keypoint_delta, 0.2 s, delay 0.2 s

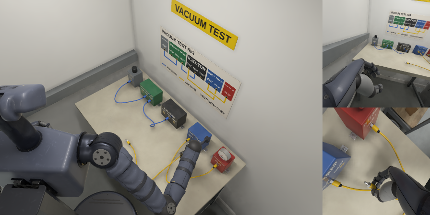R 129 1171 558, -45 69 57, 39 72 -57, 7, tips 14 36 124, 23 60 126, 6 58 125, -10 43 56, -22 42 51. L -640 1114 662, 71 67 -20, -38 13 -92, 26, tips 15 -26 124, 24 -67 125, 6 -67 125, -10 -40 66, -22 -39 60. Base. Camera 1246, 1 79 61, 100 -1 0

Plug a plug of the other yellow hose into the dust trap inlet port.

R506503497503505497496494505t504523490i498487496m500490495r500500500l501499500 L500500500t500500500i500500500m500500500r500500500l500500500 B500500500
